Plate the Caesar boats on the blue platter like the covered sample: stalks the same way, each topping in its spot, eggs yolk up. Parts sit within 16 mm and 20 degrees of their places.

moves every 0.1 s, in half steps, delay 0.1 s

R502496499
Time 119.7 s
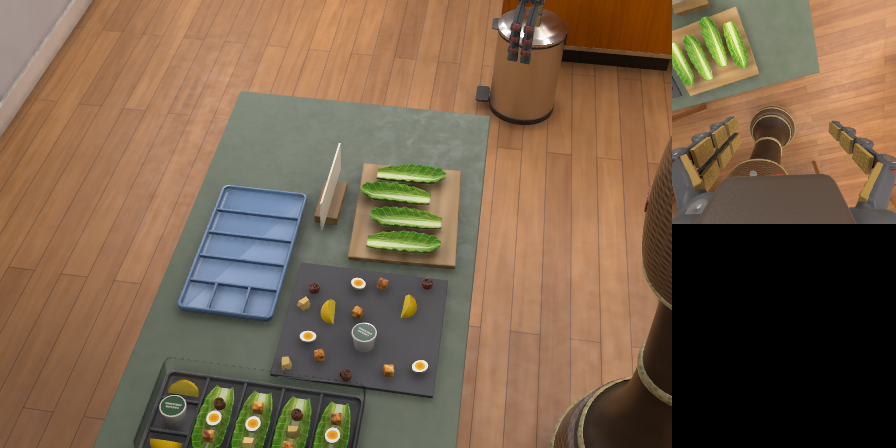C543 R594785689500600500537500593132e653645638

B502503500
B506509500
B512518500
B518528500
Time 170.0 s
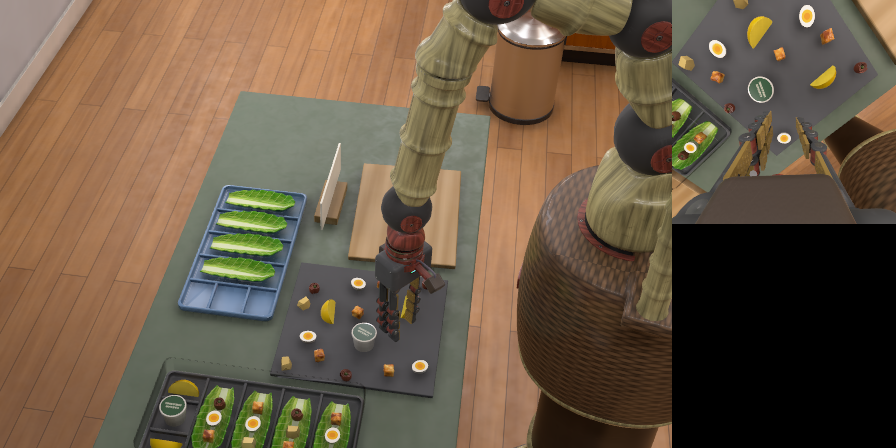C543 R524839545500600501578500562039e551670550

R537522454499508498500
R517520480
hold
hold
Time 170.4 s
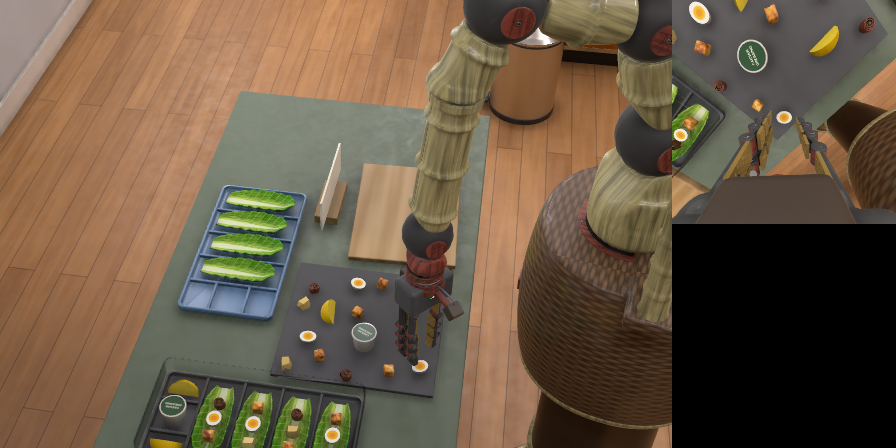C543 R530843537500600501581499558039e552672541

hold
hold
hold
R501498502
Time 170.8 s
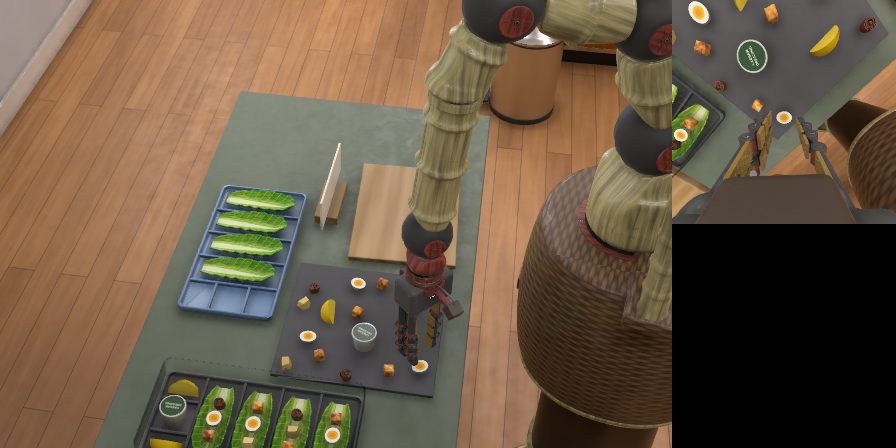C543 R530843537501600501581499558039e552672541

hold
hold
hold
hold
R506514498500508500500
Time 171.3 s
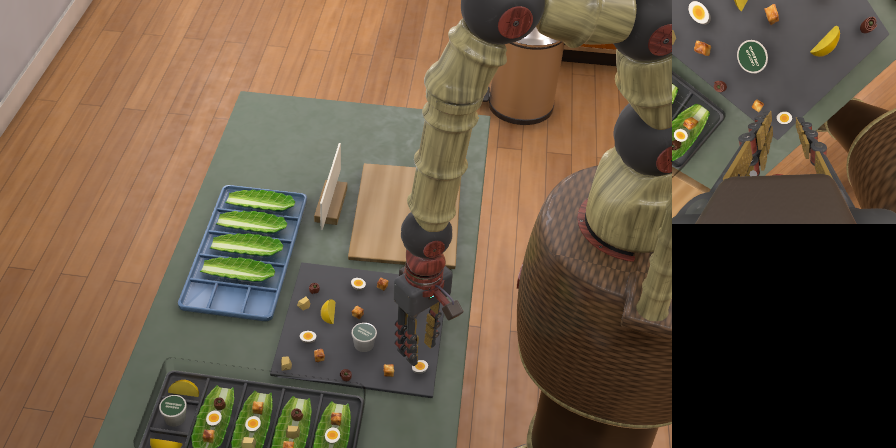C543 R530843537501600501581499559039e551672541

R508530494500514500500
R507540496
R504536499
R503528500
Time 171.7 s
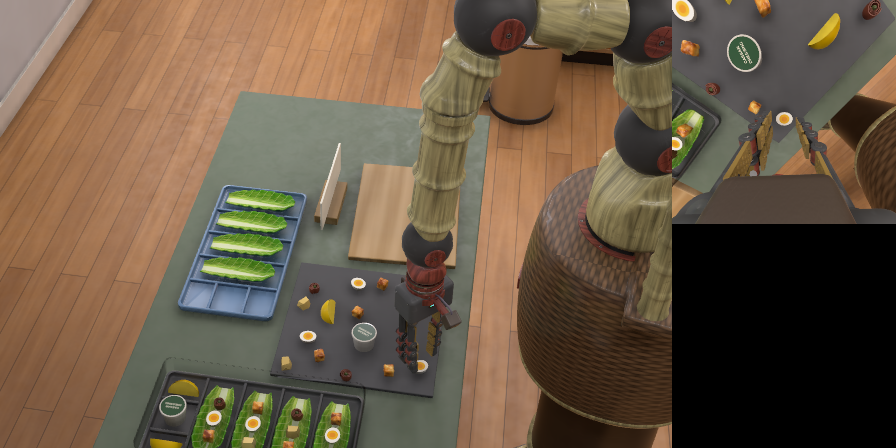C543 R531849536501600501585499553039e548677540

R504520502
R501510502
R503504500
R503500500
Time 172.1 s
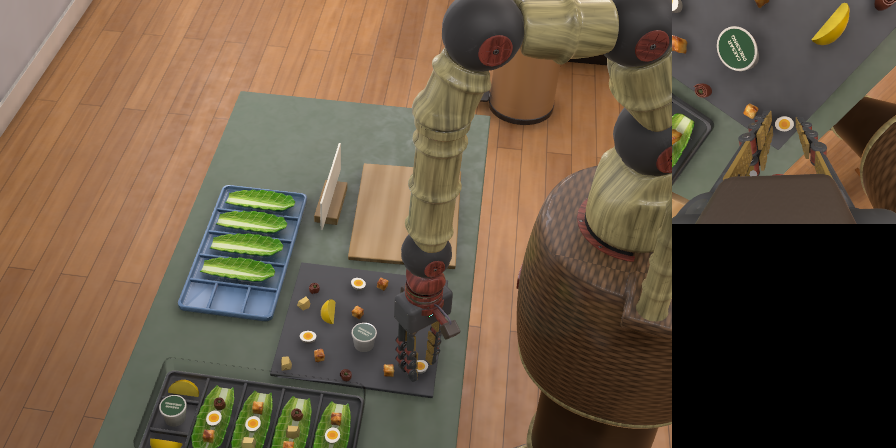C543 R531854536501600501585499553039e545681539

hold
hold
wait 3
R503496503
hold
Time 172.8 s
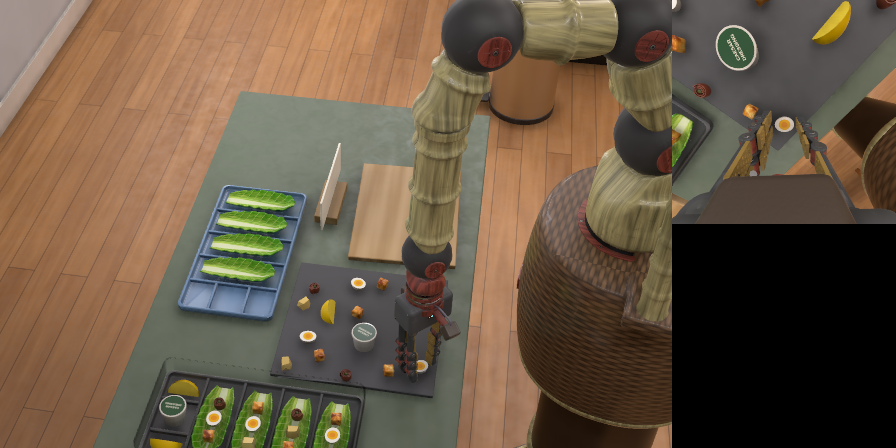C543 R531854536501600500584499553039e545682539

hold
hold
R503498500498500501490
Re482500494
Re485500494
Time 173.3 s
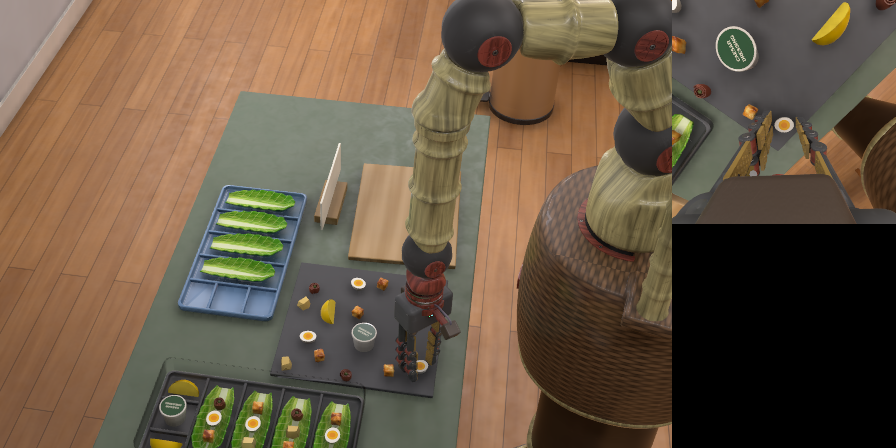C543 R531854536500600500585499553039e545682539

R501496502500500500500
hold
hold
R503486500500500500497
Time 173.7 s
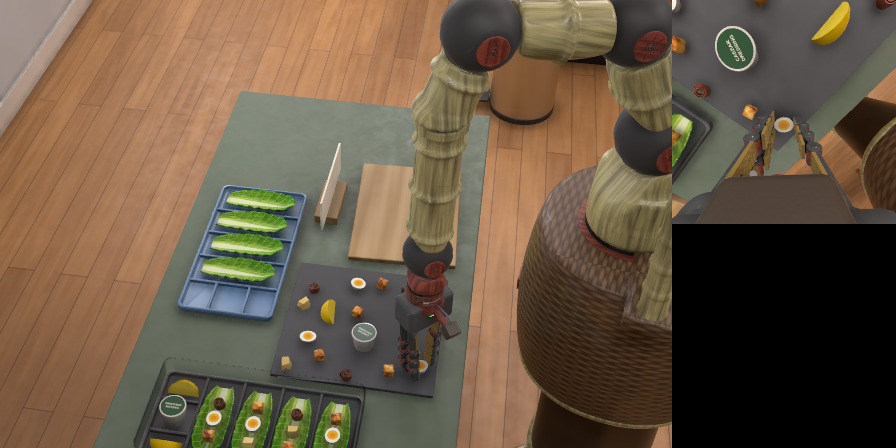C543 R531854536500600500584499554030e545682539

R503470500
R494450505501502502496
R484440516500506500509
R462440532500510500500
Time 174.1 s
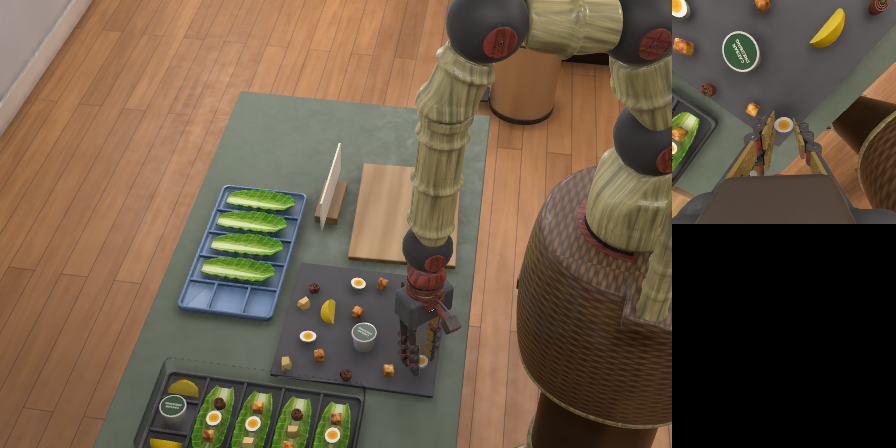C543 R530849536500600500585500553029e548677540

R433454551500518500500
R410470564500522500500
R401486572500526500500
R402494573502526499500
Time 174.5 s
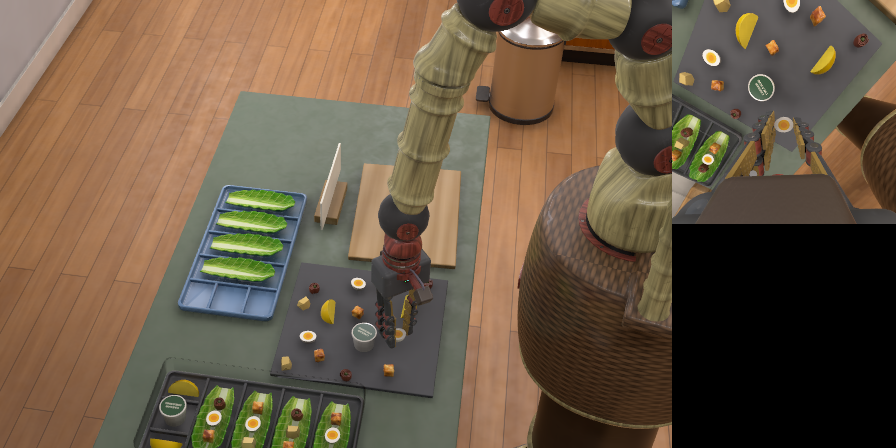C543 R518840545500600500590500543029e549671549

R402498573503526500500
R402496573501524502500
R402496573503524503500
R402496573503526503500
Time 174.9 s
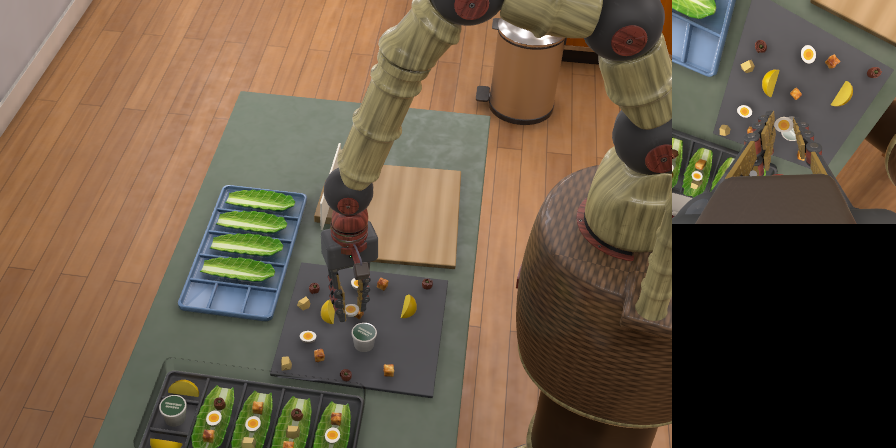C543 R497839560501600500596499526030e542676559

R402498573501526502500
R402498573501526502500
R402498573501524502500
R401496572501524502500
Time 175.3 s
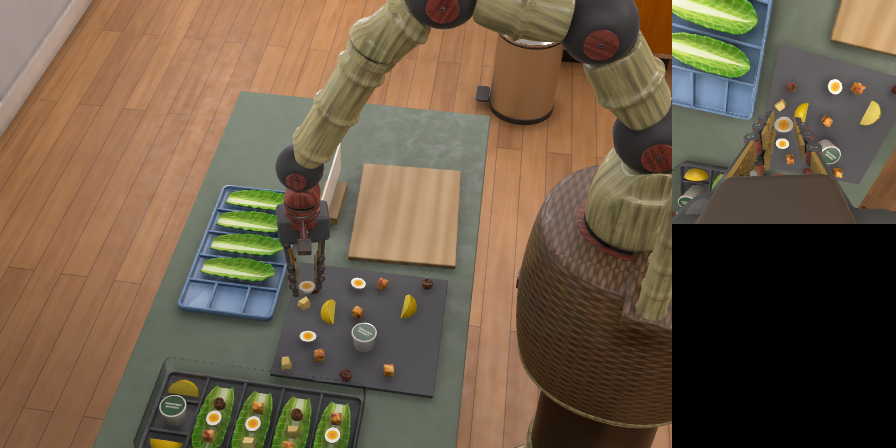C543 R477839575501600500600499508030e534683567

R404496572500526503500
R405496571501526504500
R407498570503524503500
R421500558501520502500
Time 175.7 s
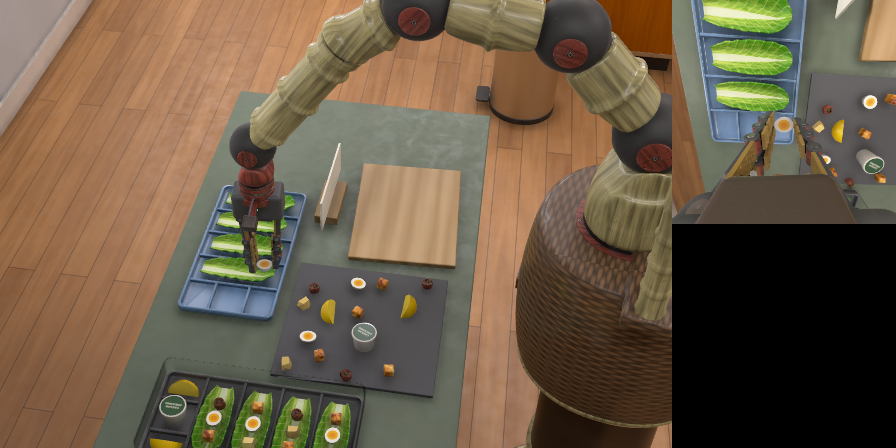C543 R456839590501600500600499490030e527693575

R446506542501514502500
R472508523
hold
hold
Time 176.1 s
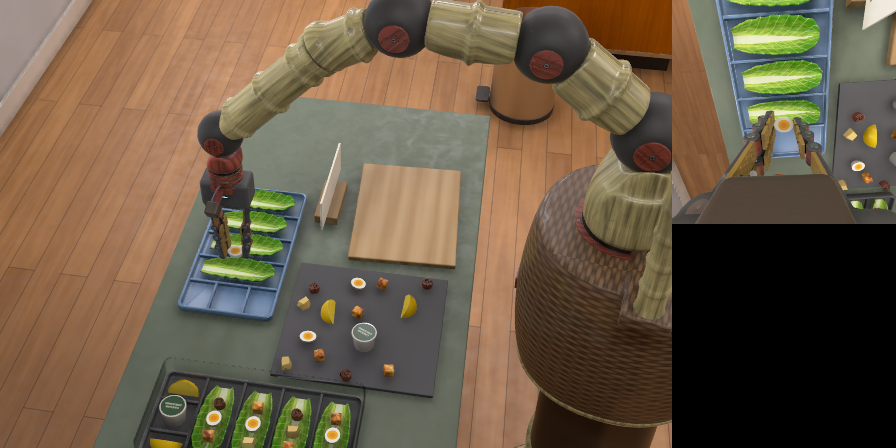C543 R444841599501600500598499480030e522703580

hold
hold
R501516502500502500500
R500532500
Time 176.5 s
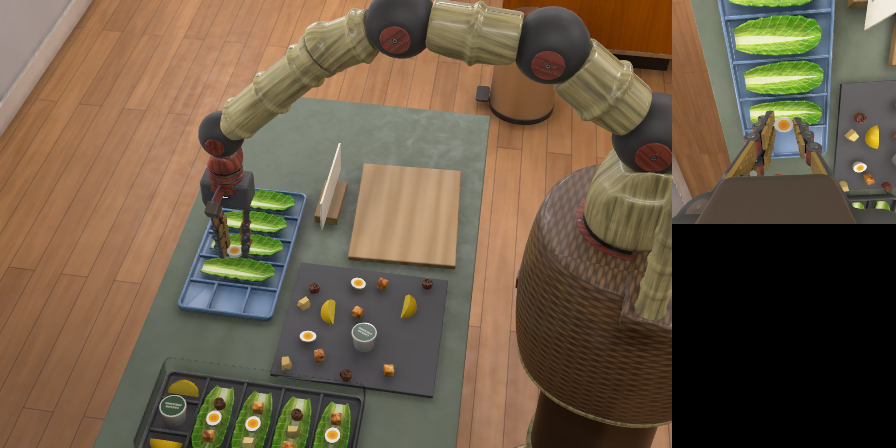C543 R444841599500600501598500480030e522703580

R503542500
R503534500
R506526501
R504518499
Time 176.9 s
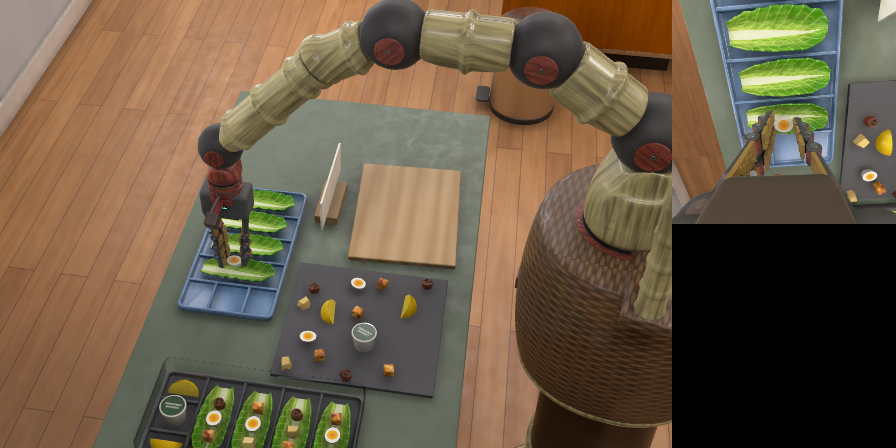C543 R443849599501600501598499479030e520709580

R501510502
R503506500
hold
R503498500
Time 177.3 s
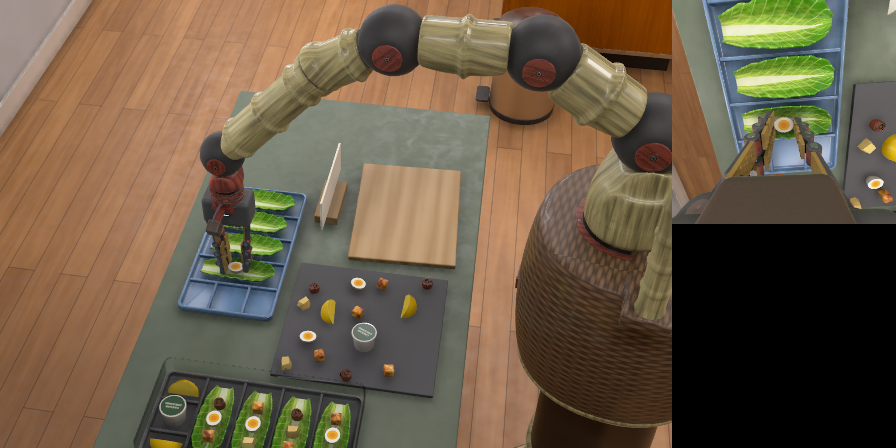C543 R443852599501600501598500479030e519712580

hold
hold
R504496502498500501510
R504496502498500501505
hold
